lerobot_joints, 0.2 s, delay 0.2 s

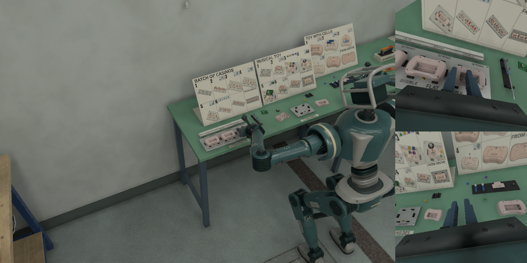R joints 68 95 -63 129 -116 45 39, 473 -356 972, 82 13 -56, 15 -99 -1, 16. L joints 8 93 -25 122 -147 37 66, 490 409 863, 81 3 -59, 4 -100 0, 22. Torso joints 285. Base. Camera -792 1158 2242, 68 -25 -68, -40 -92 -6
{"right_j1.pos": 68.4, "right_j2.pos": 94.5, "right_j3.pos": -63.0, "right_j4.pos": 129.2, "right_j5.pos": -116.4, "right_j6.pos": 44.6, "right_j7.pos": 39.4, "right_grip.pos": 15, "left_j1.pos": 8.2, "left_j2.pos": 92.6, "left_j3.pos": -25.2, "left_j4.pos": 122.1, "left_j5.pos": -147.2, "left_j6.pos": 36.8, "left_j7.pos": 66.1, "left_grip.pos": 20, "t1.pos": 285.2, "forward.pos": 0.0, "left.pos": 0.0, "turn_left.pos": 0.0}

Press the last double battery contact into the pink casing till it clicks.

{"right_j1.pos": 68.4, "right_j2.pos": 94.5, "right_j3.pos": -63.0, "right_j4.pos": 129.2, "right_j5.pos": -116.4, "right_j6.pos": 44.6, "right_j7.pos": 39.4, "right_grip.pos": 15, "left_j1.pos": 8.6, "left_j2.pos": 91.6, "left_j3.pos": -21.1, "left_j4.pos": 119.4, "left_j5.pos": -132.0, "left_j6.pos": 40.1, "left_j7.pos": 53.8, "left_grip.pos": 20, "t1.pos": 285.2, "forward.pos": 0.0, "left.pos": -0.1, "turn_left.pos": 0.0}
